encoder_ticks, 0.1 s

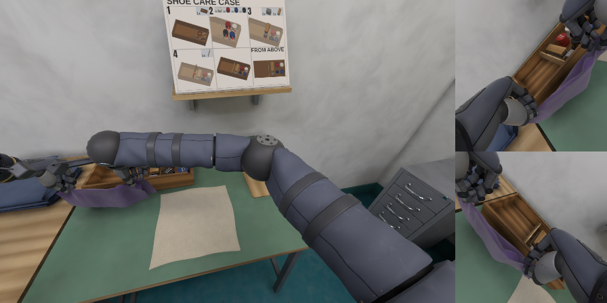R joints 91 -11 -86 70 52 -79 70, 564 199 930, 4 0 -100, 97 24 4, 0, tips 14 31 124, 19 46 124, 5 46 125, -12 47 122, -28 49 109. L joints 39 54 -12 100 63 -84 1, 568 378 932, 4 0 -100, -96 29 -4, 0, tips 16 -40 125, 20 -54 125, 5 -51 125, -12 -47 122, -28 -49 110. Torso joints 598. Base. Head -11 37. Camera 136 -18 1324, 78 -16 -60, -20 -98 0
3078,1925,1066,2849,2644,1150,2839,0,14,31,124,19,46,124,5,46,125,-12,47,122,-28,49,109,2493,2667,1906,3188,2763,1091,2061,0,16,-40,125,20,-54,125,5,-51,125,-12,-47,122,-28,-49,110,598,0,0,2048,1917,2466

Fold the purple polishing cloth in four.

3055,1936,1024,2939,2571,1133,2927,0,17,46,119,19,38,120,5,42,122,-12,47,122,-27,50,109,2334,2709,1988,3277,2764,1186,2077,0,17,-59,118,20,-46,123,4,-47,123,-12,-47,122,-28,-49,110,597,0,0,2048,1917,2466
